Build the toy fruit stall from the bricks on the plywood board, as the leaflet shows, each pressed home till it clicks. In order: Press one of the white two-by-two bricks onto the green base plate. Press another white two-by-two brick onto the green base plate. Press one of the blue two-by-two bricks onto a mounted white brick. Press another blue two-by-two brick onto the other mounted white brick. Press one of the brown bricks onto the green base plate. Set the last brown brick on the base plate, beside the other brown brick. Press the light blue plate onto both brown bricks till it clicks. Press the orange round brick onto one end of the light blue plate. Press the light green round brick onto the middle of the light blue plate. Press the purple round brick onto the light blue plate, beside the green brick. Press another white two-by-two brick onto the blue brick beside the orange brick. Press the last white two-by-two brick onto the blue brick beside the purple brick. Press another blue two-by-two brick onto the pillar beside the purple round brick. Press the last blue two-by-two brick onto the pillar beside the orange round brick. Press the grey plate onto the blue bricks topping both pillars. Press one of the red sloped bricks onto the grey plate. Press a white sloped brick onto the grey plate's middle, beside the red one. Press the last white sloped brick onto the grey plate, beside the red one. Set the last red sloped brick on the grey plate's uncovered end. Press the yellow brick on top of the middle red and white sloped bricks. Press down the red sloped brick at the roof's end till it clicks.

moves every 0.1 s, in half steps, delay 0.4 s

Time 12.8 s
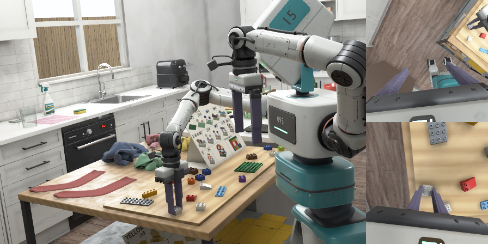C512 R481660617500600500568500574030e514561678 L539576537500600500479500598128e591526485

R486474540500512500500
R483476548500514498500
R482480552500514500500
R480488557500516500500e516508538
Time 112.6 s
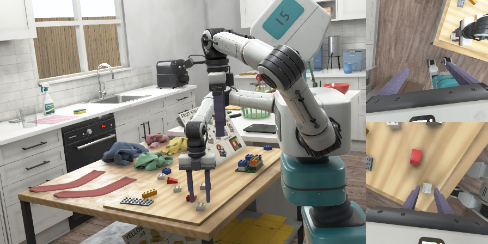C512 R504655622500600501598500482048e534568688 L523576563500600500512500599128e555526497

R502520500498502498500
R502524500
R500522502
R500516500
R500510500
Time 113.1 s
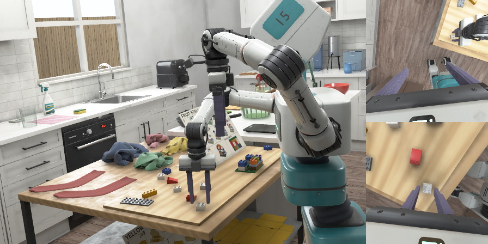C512 R505657622500600500598500481048e534570688 L523576563500600500512500599128e555526497

hold
hold
R500500500500500502472
hold
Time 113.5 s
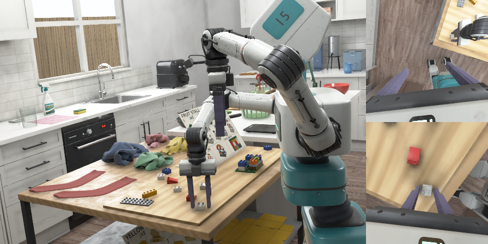C512 R505661622501600499598499481048e533572688 L523576563500600500512500599128e555526497

hold
hold
hold
hold
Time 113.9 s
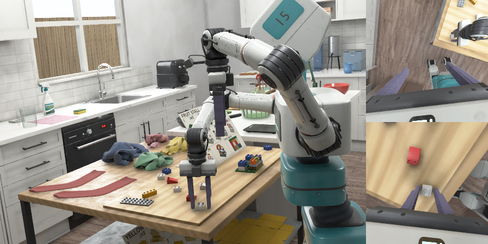C512 R505661622500600500598500481048e533571688 L523576563500600500512500599128e555526497

R500498500
R500492500
R500482500
R500478500
R500478500
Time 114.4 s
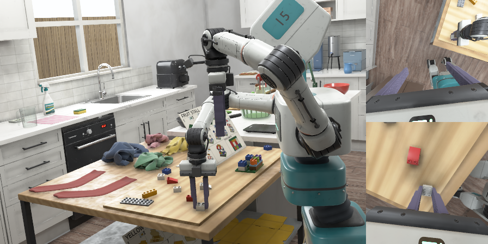C512 R505661622500600500598500481030e533571688 L523576563500600500512500599128e555526497

R500486500
hold
hold
R510486517500502500500
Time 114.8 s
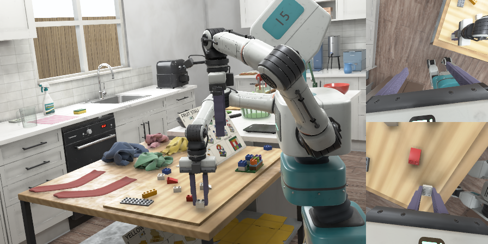C512 R505656622500600499598500481030e534569689 L523576563500600500512500599128e555526497

R523472540500504500500
R536470566500506500500
R544474586500508498500
R549480595502508498500e562484582
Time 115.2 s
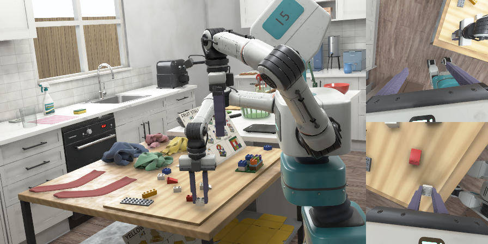C512 R505655623500600500598500480030e535568690 L523576563500600500512500599128e555526497

R549484597502508498500e572486582
R548486599502508498500
R548488601502508498500
R548490601502508498500
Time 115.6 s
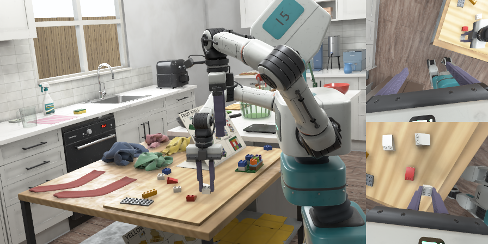C512 R514649640499600499597501475030e546565707 L523576563500600500512500599128e555526497

R548490599502508498500
R548490599502508498500
R548492601502508498500
R550494601502508498500
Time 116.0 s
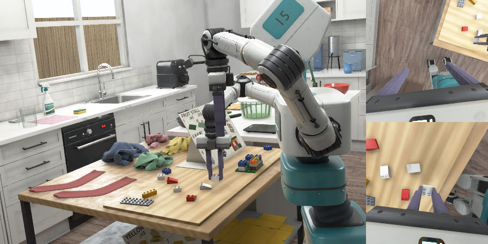C512 R524646662499600499595500469030e565566724 L523576563500600500512500599128e555526497

R552496599502508500500
R552496599502508500500
R552498601502508498500
R554502601502508498500
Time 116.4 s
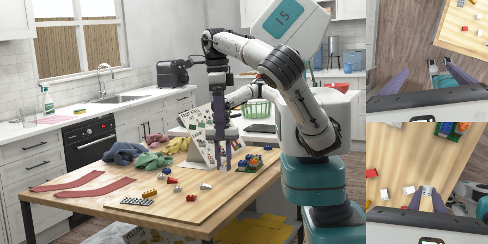C512 R535644683500600499593500464030e590573735 L523576563500600500512500599128e555526497

R553504597502508498500e591550486
R553508593502508498500e578548481
R546512585502508498500e564538481
R533520561e543522485
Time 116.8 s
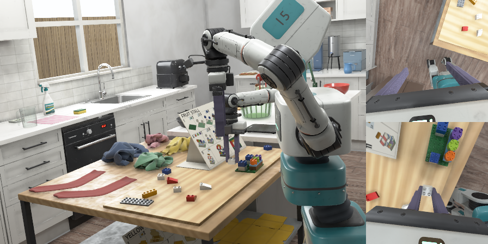C512 R546644704499600499591500458030e615583736 L523576563500600500512500599128e555526497

R518524532
R506518513
R500510504
R500504500
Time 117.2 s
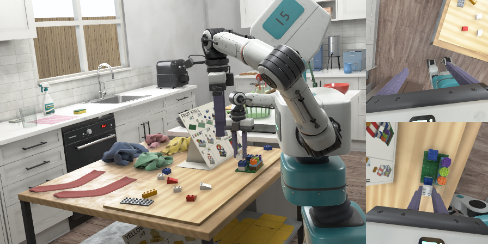C512 R556646721500600499589500454030e629592732 L524576563500600500512500599128e555526497

hold
hold
hold
hold
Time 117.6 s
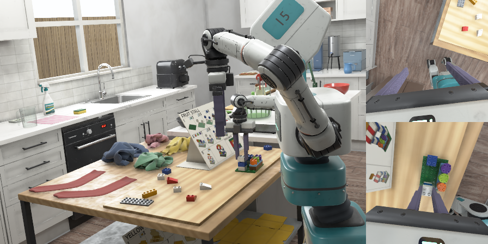C512 R556649723500600500589500454030e630592732 L523576563500600500512500599128e555526497

R500504500
R500506500
R500508500
R500512500
R500516500
R500520500
R500524500
R502526500
R502518500
R502510500
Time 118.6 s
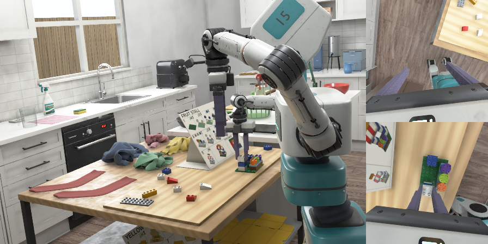C512 R556649723500600500589500454030e630591732 L524576563500600500512500599128e555526497

R502508500
hold
hold
R500504500
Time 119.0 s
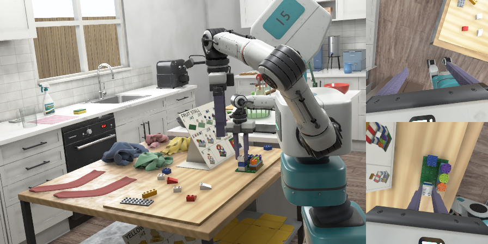C512 R556649723500600500589500454030e630592732 L523576563500600500512500599128e555526497

R500502500
hold
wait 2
R500500500
R500498498
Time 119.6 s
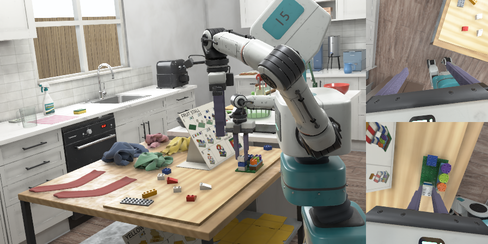C512 R556649723500600500589500454030e630592732 L523576563500600500512500599128e555526497

R500498498
R500500498
R500502498
hold
R502502504
R505502507
R505502507
R502504504
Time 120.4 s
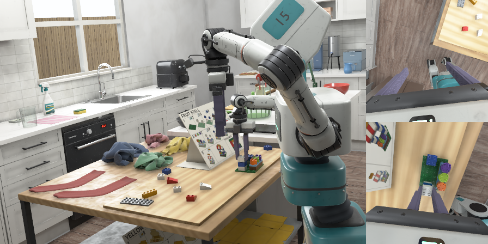C512 R556649722500600500589500454030e630591732 L523576563500600500512500599128e555526497

R500506500
R500510500
R500514498
R500516498500500500500
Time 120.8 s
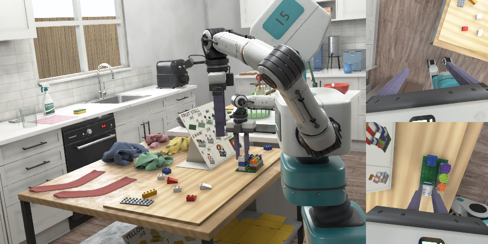C512 R557649723500600500589500454030e631592732 L523576563500600500512500599128e555526497

R498518496
R498520496
R500512496
R500502496e498510498
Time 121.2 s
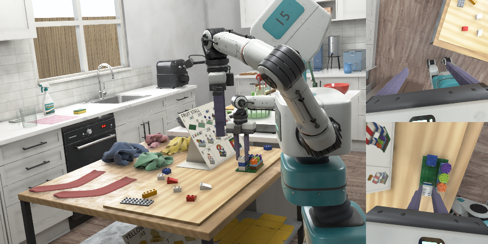C512 R557650723500600500588500453030e631592732 L524576563500600500512500599128e555526497

Re500506500
hold
R500500498
hold
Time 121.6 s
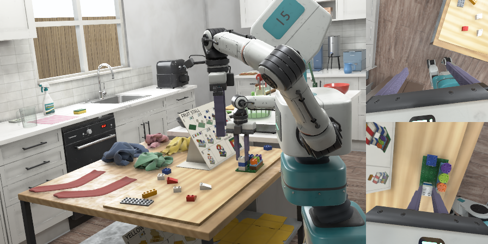C512 R557650723500600501588500453030e631592731 L523576563500600500512500599128e555526497

R500500500500500500510
R500500500500500500507
hold
hold
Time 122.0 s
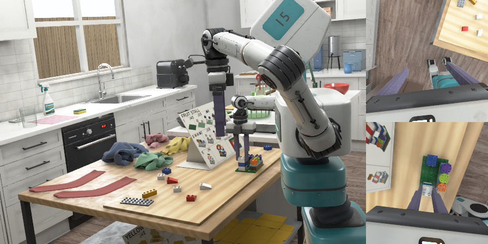C512 R557650723500600500588500453030e631592732 L523576563500600500512500599128e555527497

R500496500
R500478500
R494460499500502500500
R473464497498510500500
R447478496498518500504
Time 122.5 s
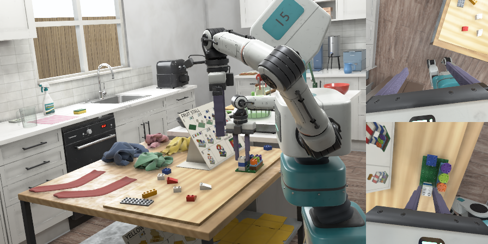C512 R557650723500600500588500453037e631592732 L523576563500600500512500599128e555526497

R419488493496528502500
R400492491494534503505
R392494490496538504500
R390498490496538504500e408454502
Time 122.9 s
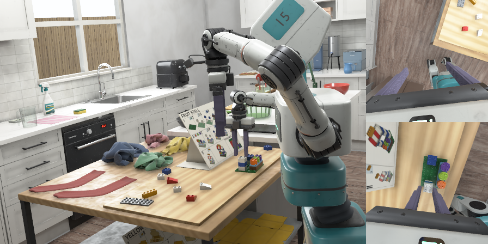C512 R553643723499600499586500449037e624589734 L524576563500600500512500599128e555526497

R390502490497538506500e409454496
R389504495497538508505
R391508494497538508500
R390514492499538506500
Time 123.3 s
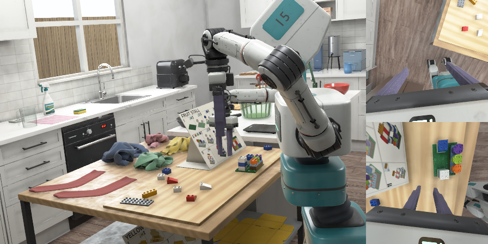C512 R531641720497600497570499429042e604579737 L523576563500600500512500599128e555526497

R391518494499538506500
R391522494499538508500e416490467
R393524496499538508500e415496461
R393524496499538508500e416504455
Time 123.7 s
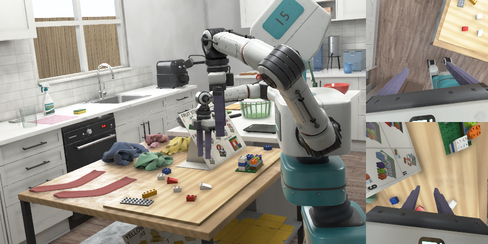C512 R507642719493600495547499412047e584572733 L523576563500600500512500599128e555526497

R393526496501538508500e417510447
R399530497501536508500e419514441
R421528499501528508500e436520451
R450524502503518506500
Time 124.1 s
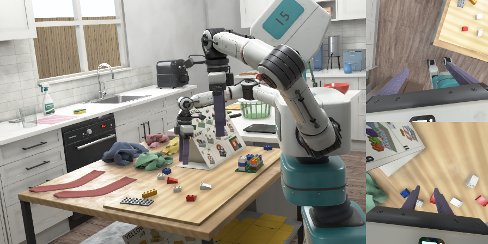C512 R484647717488599497520499402047e564571724 L523576563500600500512500599128e555526497

R476514503502510504500
R492506503
hold
hold
